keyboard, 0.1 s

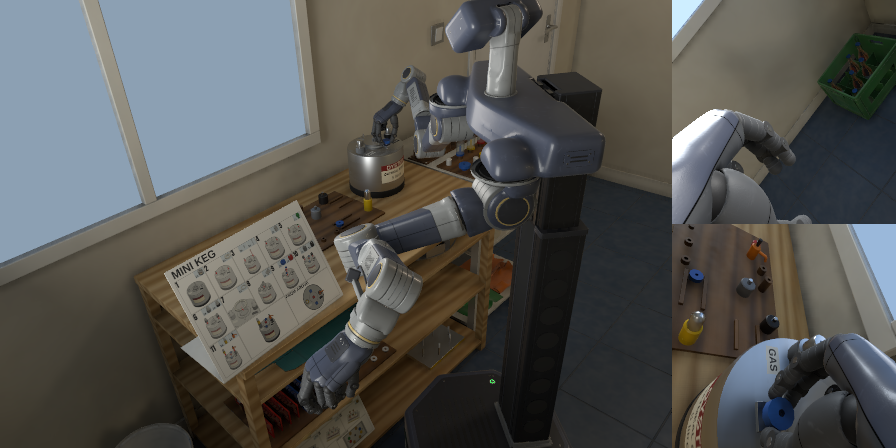R 117 775 1823, 0 100 0, -96 0 -27, 22, tips 15 27 125, 24 64 126, 6 64 126, -10 40 66, -21 39 60. L -66 721 622, 0 100 0, 93 0 37, 45, tips 15 -17 124, 24 -76 126, 7 -77 125, -10 -40 66, -21 -39 60. Base. Camera 979, -4 52 85, 100 8 0

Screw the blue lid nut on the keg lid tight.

R> x16 thumb 1 7 -2 index 0 -3 -1 middle 0 -3 -1 ring 0 0 -1 little 0 0 -2 L> x1
